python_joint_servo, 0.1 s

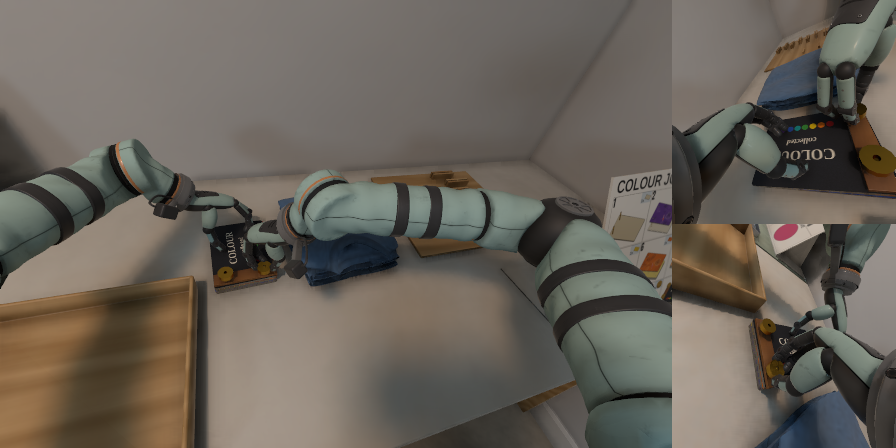R joints 85 62 -66 110 82 -63 50, 572 -101 36, 1 0 -100, 76 65 1, 12, tips 8 27 103, 22 53 105, 3 50 104. L joints 103 21 -82 34 -63 68 124, 659 -62 30, -30 -20 -93, -46 89 -4, 50, tips 16 -10 104, 18 -73 105, 5 -72 104. Torso joints 110. Base. Head -24 26. Camera 242 -39 453, 64 -37 -68, -39 -91 13
right.servo_j([1.492, 1.088, -1.159, 1.921, 1.439, -1.108, 0.865])
right.gripper.move(0.012)
right.move_thumb(0.008, 0.027, 0.103)
right.move_index(0.022, 0.053, 0.105)
right.move_middle(0.003, 0.050, 0.104)
left.servo_j([1.797, 0.358, -1.436, 0.588, -1.098, 1.192, 2.167])
left.gripper.move(0.050)
left.move_thumb(0.016, -0.010, 0.104)
left.move_index(0.018, -0.073, 0.105)
left.move_middle(0.005, -0.072, 0.104)
torso.move(0.110)
base.move(0.000, 0.000, 0.000)
head.move(-0.420, 0.455)

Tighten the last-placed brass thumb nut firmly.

right.servo_j([1.511, 1.075, -1.171, 1.933, 1.399, -1.172, 1.024])
right.gripper.move(0.000)
right.move_thumb(0.021, 0.055, 0.090)
right.move_index(0.016, 0.032, 0.095)
right.move_middle(0.004, 0.043, 0.101)
left.servo_j([1.779, 0.343, -1.438, 0.568, -1.099, 1.189, 2.155])
left.gripper.move(0.055)
left.move_thumb(0.013, -0.007, 0.105)
left.move_middle(0.004, -0.073, 0.105)
torso.move(0.109)
head.move(-0.421, 0.454)
